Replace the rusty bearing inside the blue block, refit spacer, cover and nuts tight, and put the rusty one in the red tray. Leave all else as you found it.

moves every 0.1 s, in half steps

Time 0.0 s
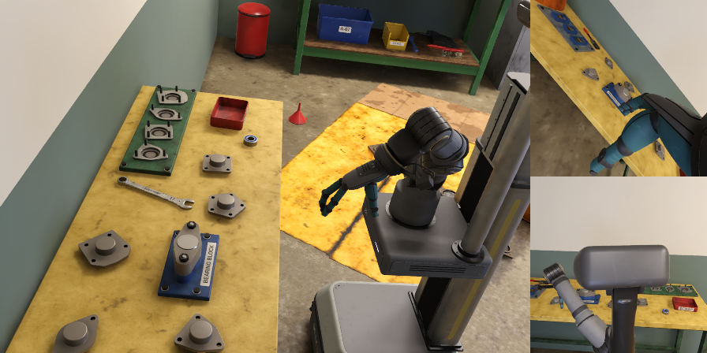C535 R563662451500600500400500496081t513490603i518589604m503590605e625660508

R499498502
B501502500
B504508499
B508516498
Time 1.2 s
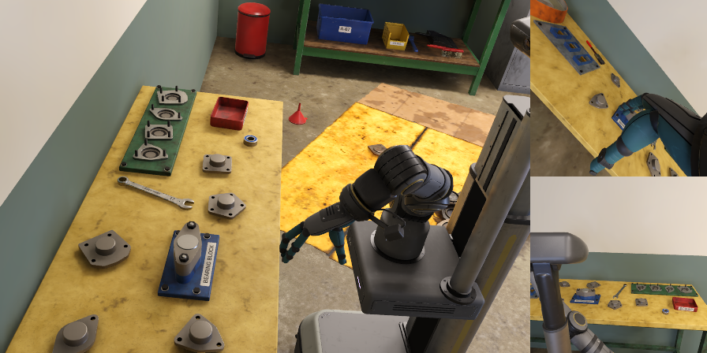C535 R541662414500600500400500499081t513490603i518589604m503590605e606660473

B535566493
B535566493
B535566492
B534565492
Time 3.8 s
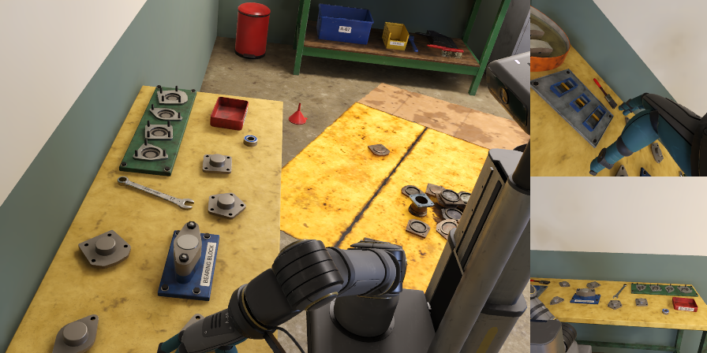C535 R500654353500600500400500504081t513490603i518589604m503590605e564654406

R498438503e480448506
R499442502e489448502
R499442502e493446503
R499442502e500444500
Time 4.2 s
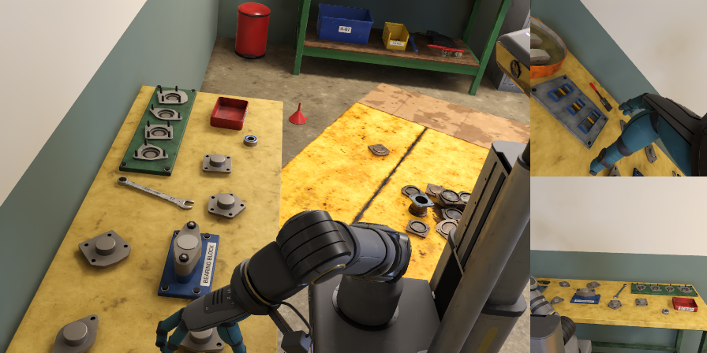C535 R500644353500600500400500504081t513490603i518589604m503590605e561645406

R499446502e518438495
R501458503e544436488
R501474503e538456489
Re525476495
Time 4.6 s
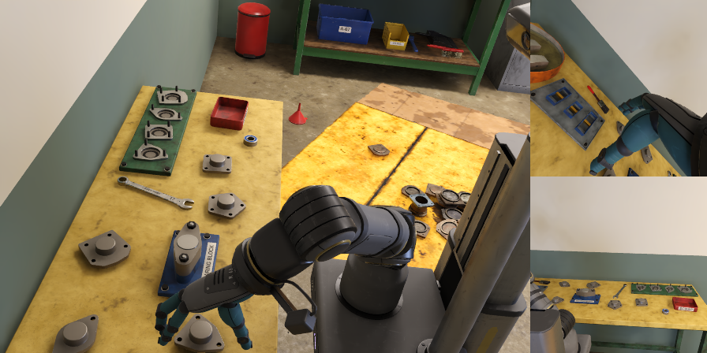C535 R500637353500600500400500504081t513490603i518589604m503590605e566635405

hold
R498498503
hold
hold
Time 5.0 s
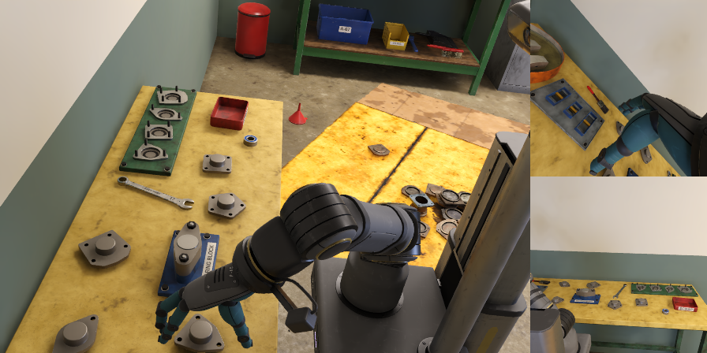C535 R500636353500600500400500504081t513490603i518589604m503590605e567634405

hold
R499496504500498500500
R496492509501496503500
R493486515502494504500
R489482524503490507500
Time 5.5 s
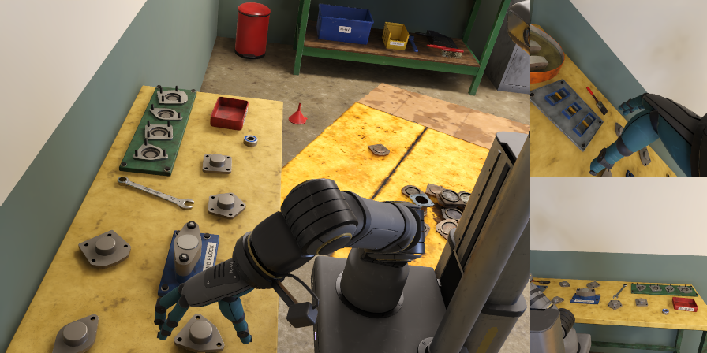C535 R500635354499600501400498501081t513490603i518589604m503590605e568634405

R485476533505488508500e531486504
R483470544505484510500e543482504
R482466557507482512500e546482506
R476464573506480513500e552476515
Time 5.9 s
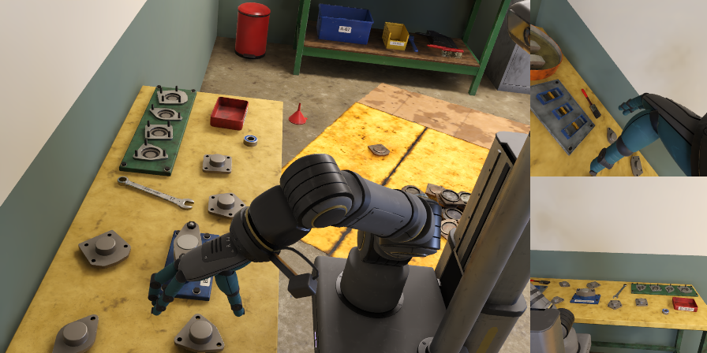C535 R497631361493600504401493492081t513490603i518589604m503590605e574631406

R473464592506480513500e557472523
R471468610506478516500e561470528
R469478628507478514500e562470533
R470494645507480514500e562470540
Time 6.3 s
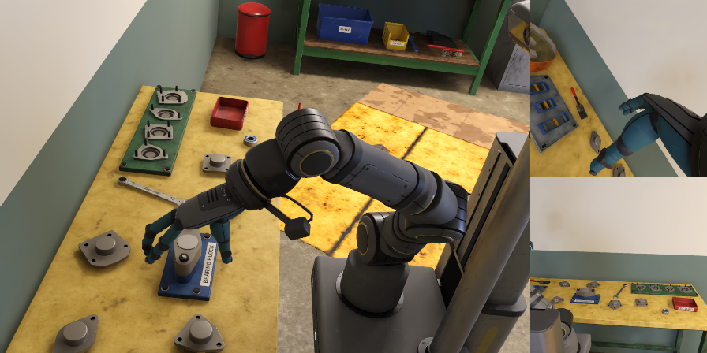C535 R492626379484599505403485479081t513490603i518589604m503590605e584626410

R468514663507482512500e557468549
R470542674509482508500e555468555
R473574681511482505500e547470559
R484602678512486500500e543470566
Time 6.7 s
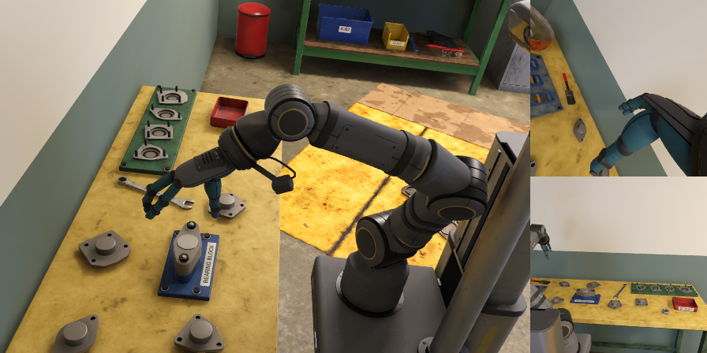C535 R488631403478597507407481470081t513490603i518589604m503590605e593620419

R500598662504500498500e540474574
R512572636493516496500e537476579
R513548611486528496500e529478581
R510544595484532492500e517480580
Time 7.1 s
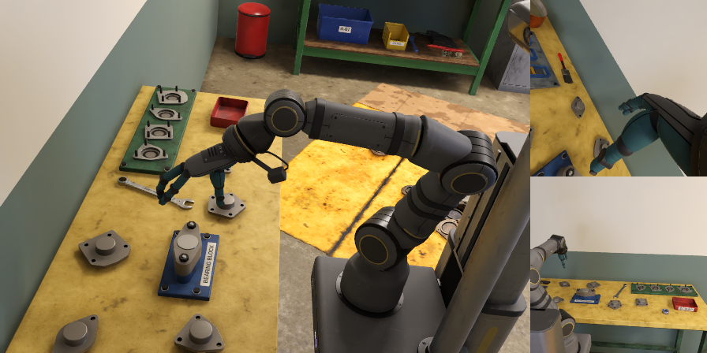C535 R489645429480598506405482477081t513490603i518589604m503590605e599616432

R504554581483530489500e505482577
R499568571487528487500e495486571
R495576559490524486500e487488563
R496582547493522486500e480490556
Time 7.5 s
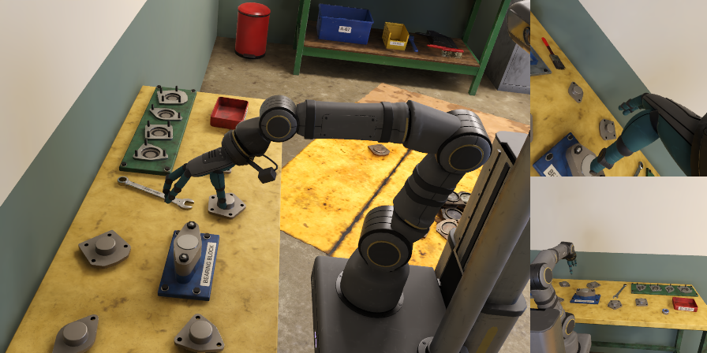C535 R489656440487599501401487493081t513490603i518589604m503590605e599614444

R495582537494518487500e478492548
R498582529497514486500e477494540
R497576522499510487500e475496531
R501570517500508488500e476496525
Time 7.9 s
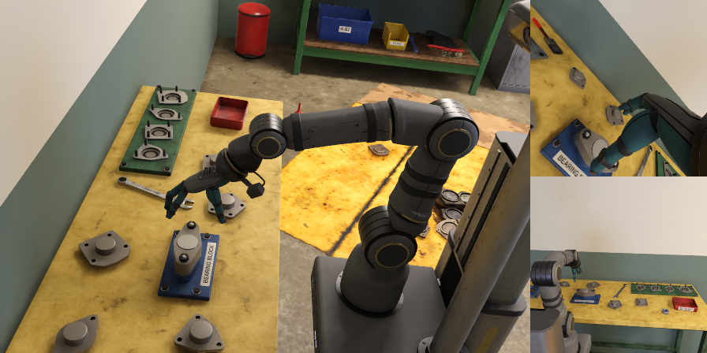C535 R489667445494600499400494501081t513490603i518589604m503590605e595612451

R500560512501506491500e478498519
R502548508501506491500e483498515
R501536506e486498510
R502524504e491498506
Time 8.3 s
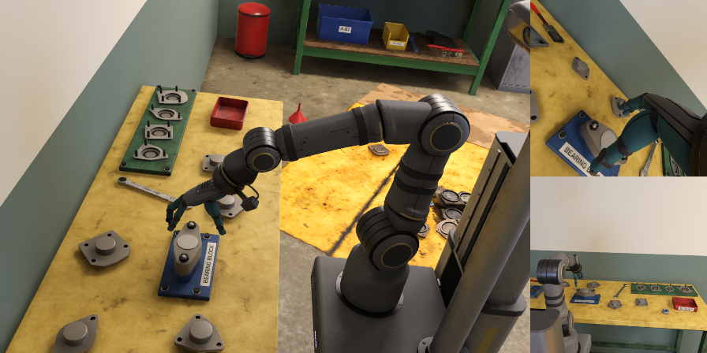C535 R489676446499600500400499504081t513490603i518589604m503590605e592612454

Re496500502
hold
hold
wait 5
R498500503
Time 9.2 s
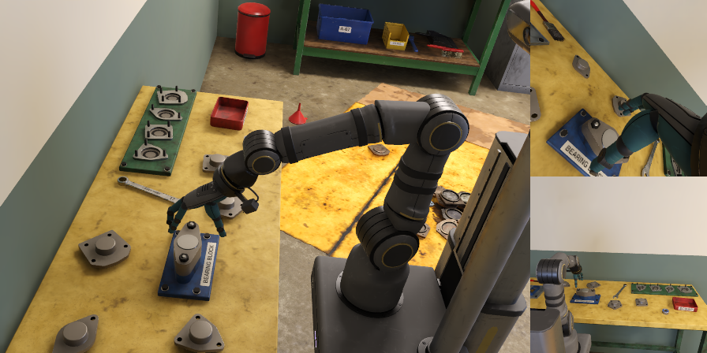C535 R490678447500600500400500504081t513490603i518589604m503590605e592612454

hold
hold
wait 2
Rm500498500
Ri498500500m500483498
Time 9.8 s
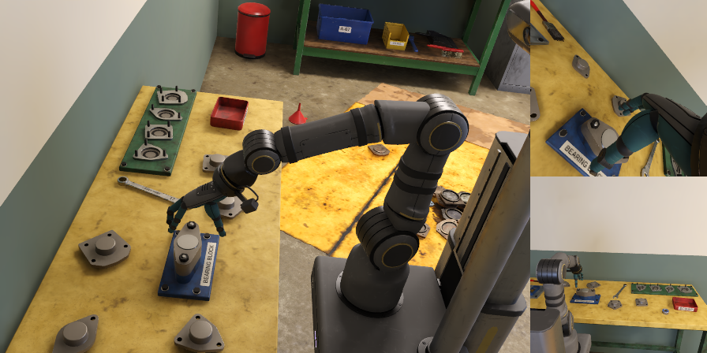C535 R490678447500600500400500504081t513490603i518589604m503588605e592612454

Ri496500500m500460486
Ri496500500m501453466
Ri497500500m502467462
Rm502486472
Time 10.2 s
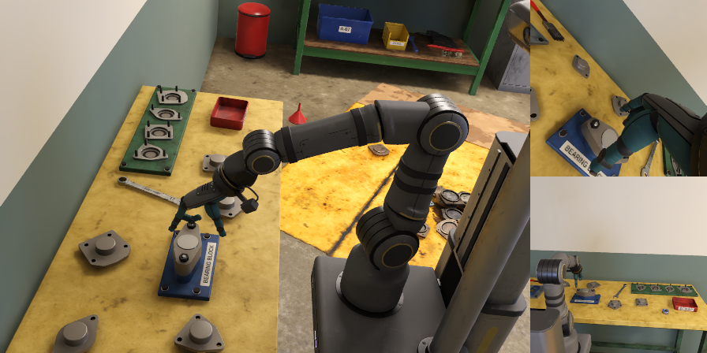C535 R490678447500600500400500504062t513490603i514589604m504540575e592612454

Rm501497488
Rm500499496
Rt500501500i500499500
R498500499502506501500t500506501i500494501m500500499
R497504498501516506500t500509499i500489497
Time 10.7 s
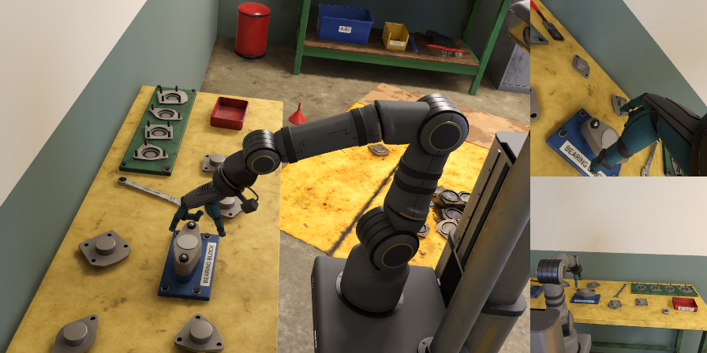C535 R490678447499600500400499505057t513492604i513586604m505536563e592612454

R495510497501536506500t500512494i500485489
R493516496502558504500t500513488i500487487
R492522495502578501500t500511488i500490490
R487524494502594501500t500511492i500490496
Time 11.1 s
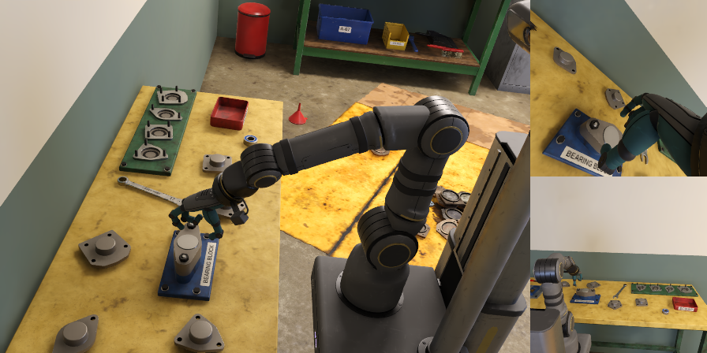C535 R489680446498600502405498531032t513508594i513568592m505537562e590612451

R485526493501604503500t501511496i501490499
R484528492501610503500t501510499i501495500
R485528490501610503500t500503499i500496500
R485528490501610503500
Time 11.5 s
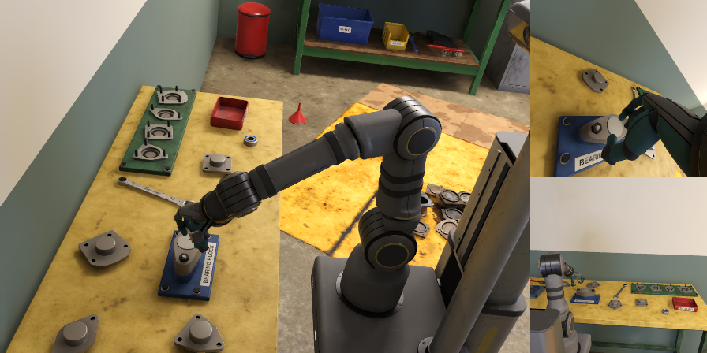C535 R487685445499600503439497579017t514518591i514560591m505537562e575612449

R487528491502604501500t500499500i500499500
R488526492502596501500t500501500
R492522495502576501500t500501500i500499500
R494514498502554501500t500505499i501493498m500500499
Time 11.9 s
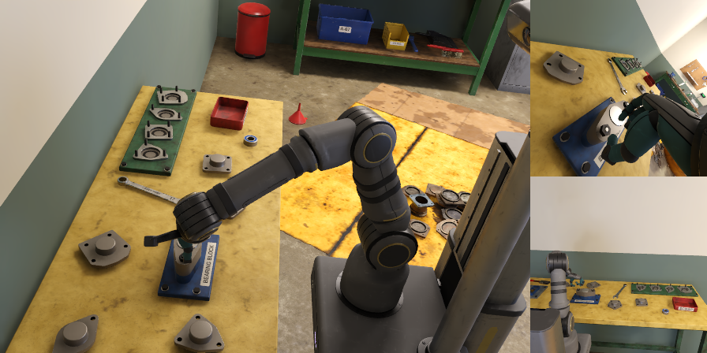C535 R485689443500600504485496599017t514518590i514558592m505537562e558618446

R497508498500532500500t501502500i500500499m499500500
Ri500502500m500500501
Rm500500501
hold
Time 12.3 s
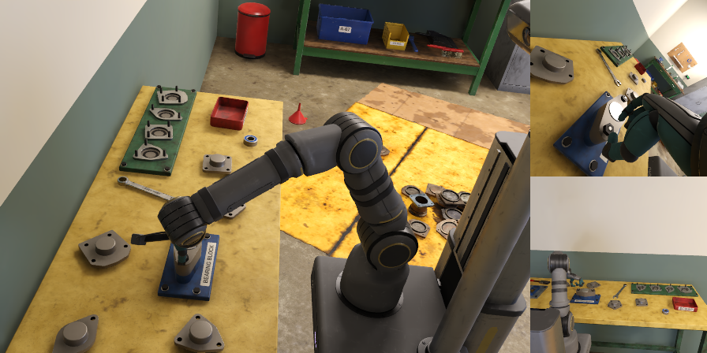C535 R484690443500600504505496600014t514521590i514558591m505537563e553620445

R501500503
hold
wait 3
R499500502500512500500
R499502502500526500500
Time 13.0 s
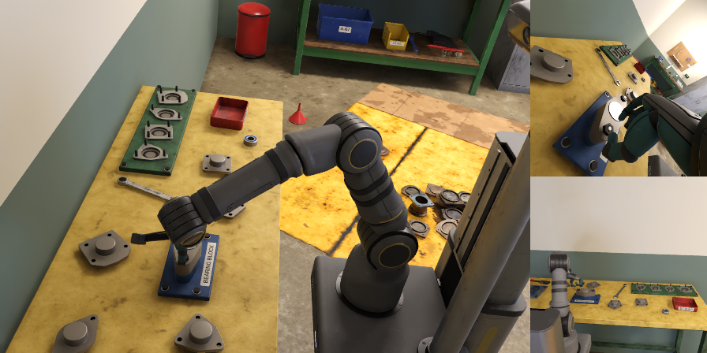C535 R484690443500600504507496600014t514521590i514558591m505537563e553620445

R499504502500552500500
R499508502500576500500
R499510502500598500500
R499510504500610500500
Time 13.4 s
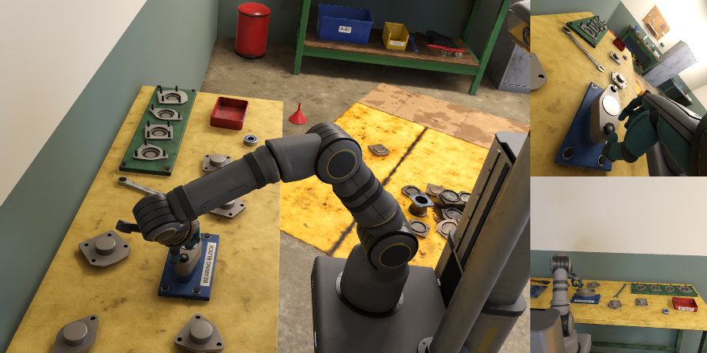C535 R484692443502600503549496587014t514520590i514558591m505537563e546625444

R499510504500608500500
R499510504500596500500
R499514502500568500500e468532498
R499518502500542500500e483520494
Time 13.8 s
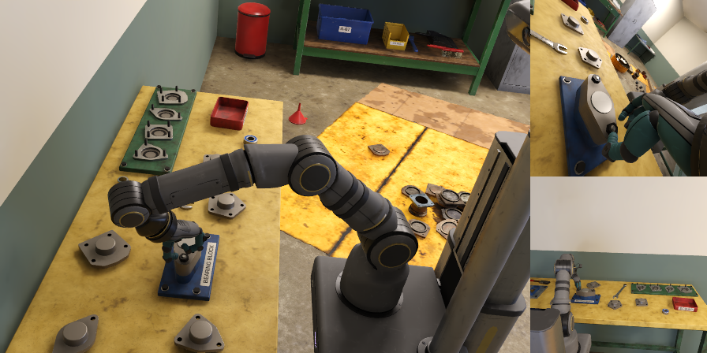C535 R484694443503600502585496552014t514520590i514558591m505537563e537633444

R500522500
R502522501
hold
hold
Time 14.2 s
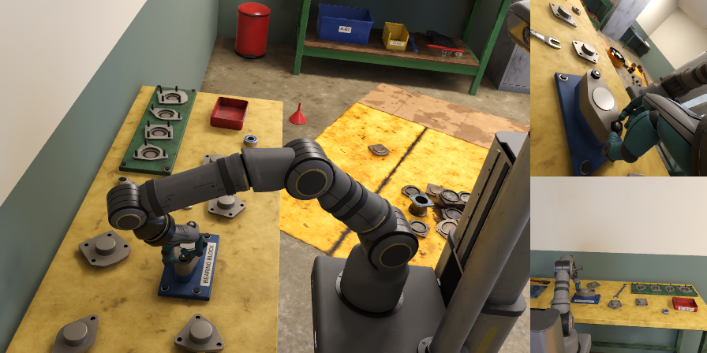C535 R484696443503600502588497548014t515521590i514558591m505537563e536634443

hold
Rt499500501
hold
Ri499500501
hold
hold
Rt500505501i500495501
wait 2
Rt500503500i501495500
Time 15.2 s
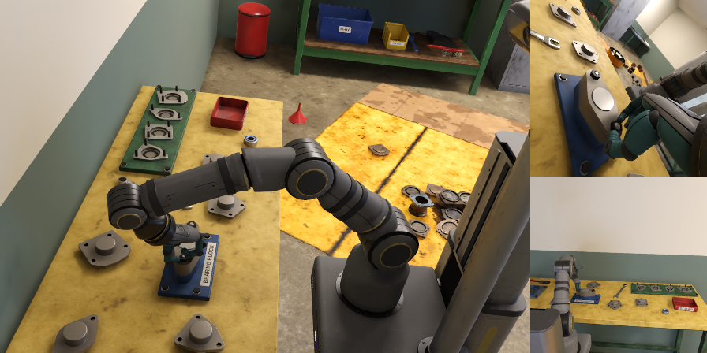C535 R484696443503600502588497547008t514524591i515554592m505536563e536634443

R499506502i501495500
Rt500497500i501495500
Rt500505498i501493497m500500498
Rt501513494i502487492m500500497
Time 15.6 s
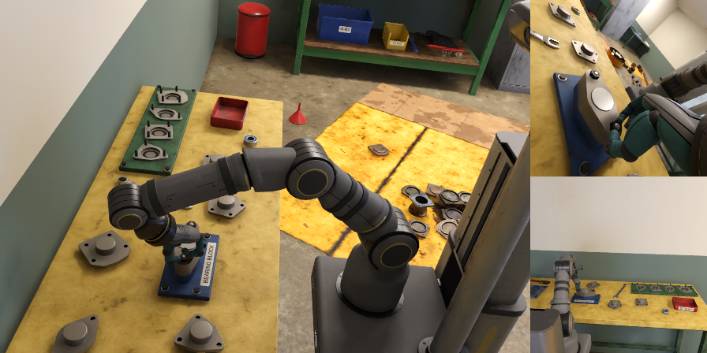C535 R485696443503600502588497547007t515524590i515551592m505536562e536634443

Rt502520490i504482488
Rm500500497
R499502502500492500500t502520489i504481487
R499500502500480500500m500500497
R499500502500466500500
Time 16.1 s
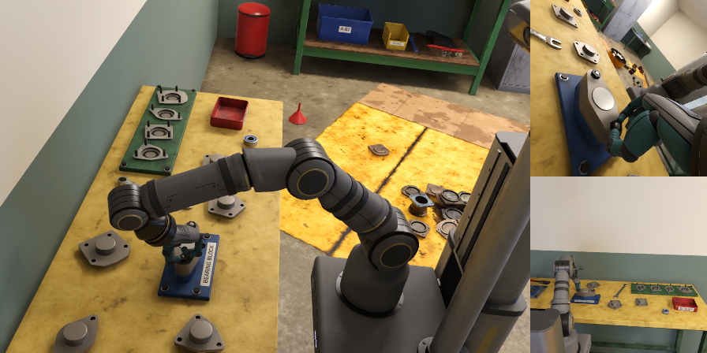C535 R485696443503600502586497550005t515526590i515551592m505537558e536634443

R498500503500456500500
R498500503500448500500i504480487m500500497
R498500503500440500500
R501500503501430498500
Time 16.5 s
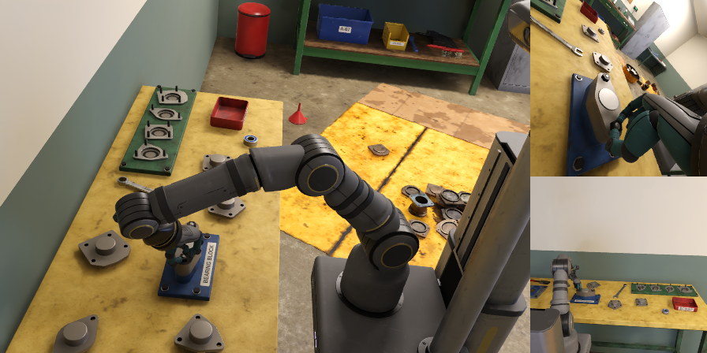C535 R485696443502600503573497569005t514526590i515551592m505537555e540630442

R501500503501420498500t503519488m500501498
R501500503499408497500
R499500504498396499500
R499500504498384499500
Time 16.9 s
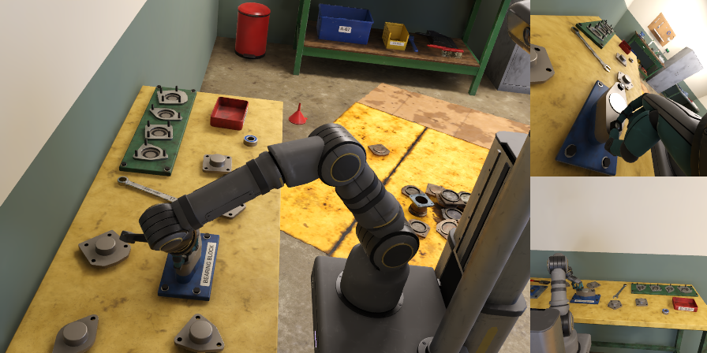C535 R485696443501600503527496596006t515526590i515551592m505538553e548623442

R498500503500372500500
R498500503500366500500
R498500503500362500500
R498500503500362500500
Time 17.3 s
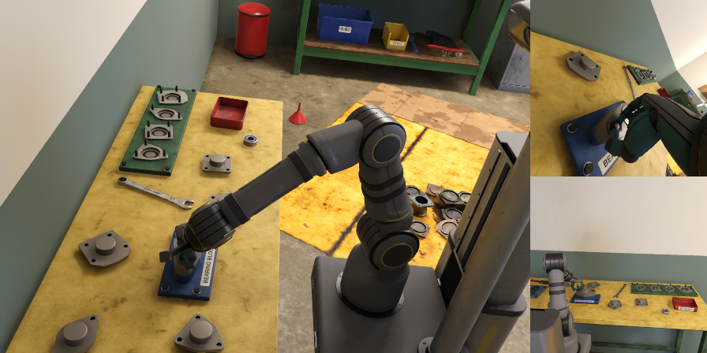C535 R484696444498600503455497589006t515526590i515551592m505538553e565615446

R499500502501366498500
R499500502500378500500
R499500502500396500500
R500500500500414500500
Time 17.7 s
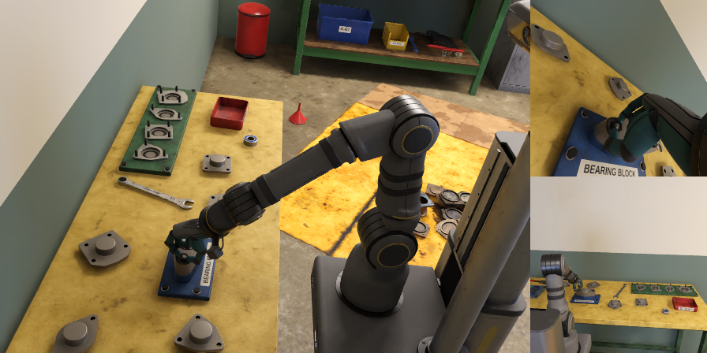C535 R484696444497600501407497537006t516526590i515551592m505538553e578612450

R500500500500428500500
R500502500500438500500
R500502500500442500500
R500502500500442500500
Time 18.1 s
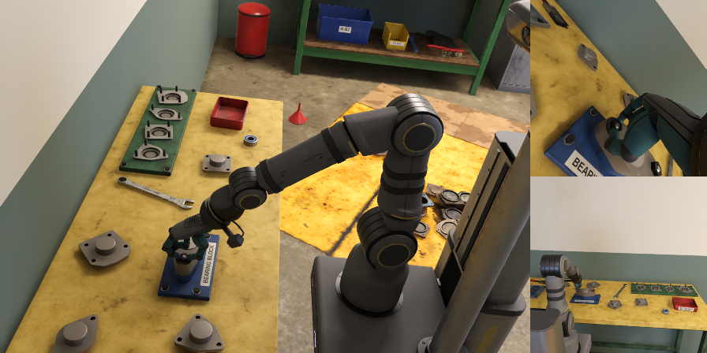C535 R484696444497600501400497499005t516526590i515551592m505538553e580612451

R500502500498442499500
R500502500498434499500
R500502500498424499500
R498500499497406501500
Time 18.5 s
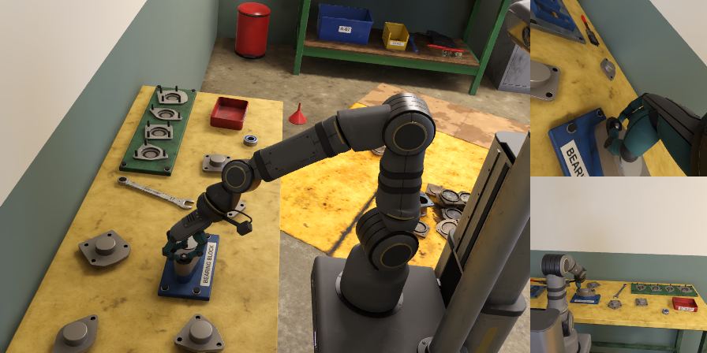C535 R484696444497600500407498464005t516527590i515552592m505538553e577612452

R498500499497388501500
R499500497496372499500
R499500497497362501500
R499500497497358498500
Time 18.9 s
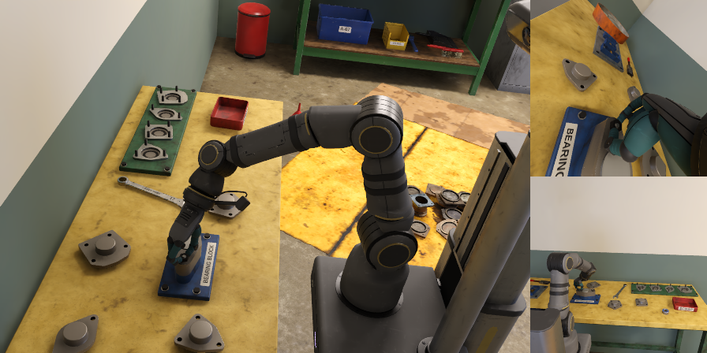C535 R483696444498600498450498414005t516527590i515551592m505538553e563615452

R501500498498358499500
R501500498498358499500
R503500499498360499500
R503500499499360497500
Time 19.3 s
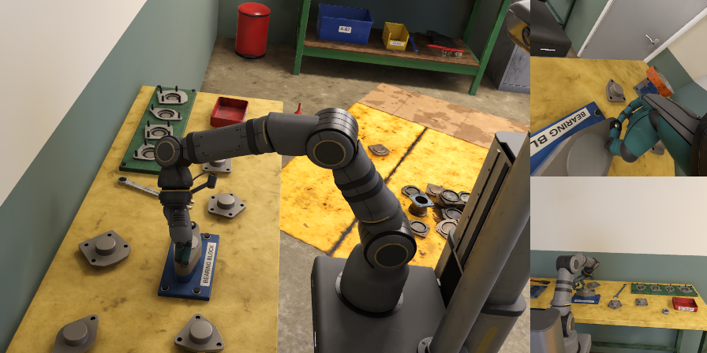C535 R483696443500600498528498404005t516527590i515551592m505538553e545625453

R503500499499360497500
R502500501499384497500t501519489i505480485
R502500501499426497500
R501500503
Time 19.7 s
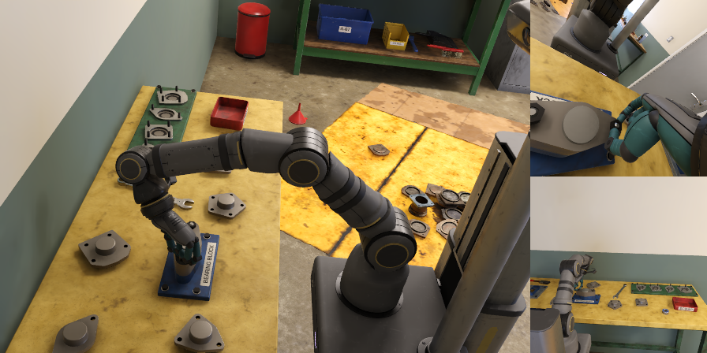C535 R484696443502600499582497443005t515527590i515551592m505538553e535634451

hold
R501500503498498499500
hold
hold
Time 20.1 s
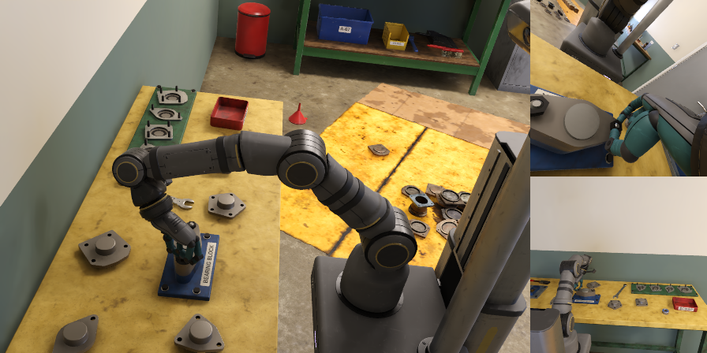C535 R484696443503600498584497447005t514526590i515551592m505538553e535634451

Rt501515492i503484489
R499498502t500505498i501494497
R499498502500504500500t500499500i499500500
R498496503500512500500t501498500i499502500
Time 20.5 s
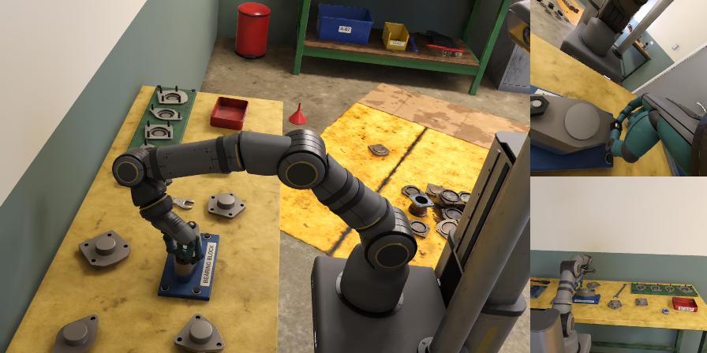C535 R484696443503600498584497446006t514526590i515552592m505538553e535634451

R499496502500550500500t501498500
R499496502500590500500t501497500i500502500
R499496502500624500500t499495500i499506499m500500501
R498496503498638499500i499507499m500499505e576436509
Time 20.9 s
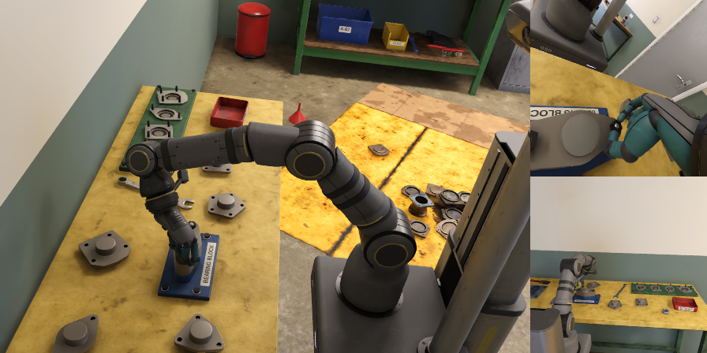C535 R483695443501600498557498418011t514523590i514556592m505538553e540629454

R499498504498642499500i499505499m500500505
R499498504498642499500t500499500i500501500m500500505
R501498506500642500500i500499500m500500505
R502498504500642500500
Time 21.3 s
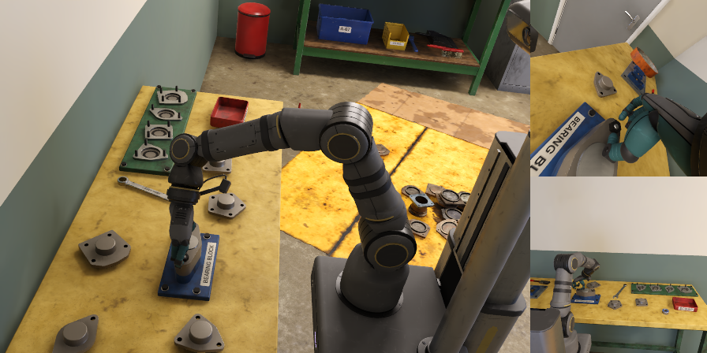C535 R483695443500600497490497401016t514520590i514560592m505537559e555619453

R502500504500642500500i500499500
R502500504499640502500m500500501
R502502504502624501500
R502500504502606501500m500500501
